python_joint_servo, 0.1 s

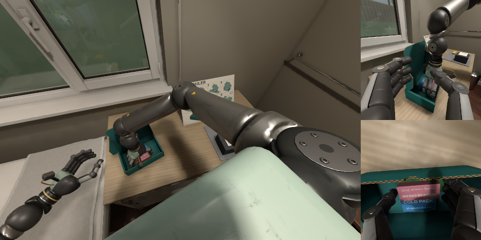R joints 76 3 -111 76 -65 -10 72, 481 20 43, 1 0 -100, -3 100 0, 97, tips 0 -61 145, 23 53 147, 0 54 147, -23 54 147. L joints 37 76 -85 113 19 30 141, 472 178 256, 46 -88 -8, -89 -46 -7, 38, tips 0 29 145, 23 -28 147, 0 -27 146, -23 -27 147. Torso joints 839. Base. Head -30 52. Camera 120 -35 778, 53 -31 -79, -50 -87 0
right.servo_j([1.318, 0.054, -1.945, 1.329, -1.135, -0.167, 1.259])
right.gripper.move(0.097)
right.move_thumb(0.000, -0.061, 0.145)
right.move_index(0.023, 0.053, 0.147)
right.move_middle(0.000, 0.054, 0.147)
right.move_ring(-0.023, 0.054, 0.147)
left.servo_j([0.641, 1.335, -1.490, 1.967, 0.328, 0.527, 2.455])
left.gripper.move(0.038)
left.move_thumb(0.000, 0.029, 0.145)
left.move_index(0.023, -0.028, 0.147)
left.move_middle(0.000, -0.027, 0.146)
left.move_ring(-0.023, -0.027, 0.147)
torso.move(0.839)
base.move(0.000, 0.000, 0.000)
head.move(-0.522, 0.908)

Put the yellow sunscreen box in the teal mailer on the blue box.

right.gripper.move(0.116)
right.move_thumb(0.000, -0.070, 0.145)
right.move_index(0.023, 0.065, 0.147)
right.move_middle(0.000, 0.066, 0.147)
right.move_ring(-0.023, 0.066, 0.147)
left.move_index(0.023, -0.028, 0.146)
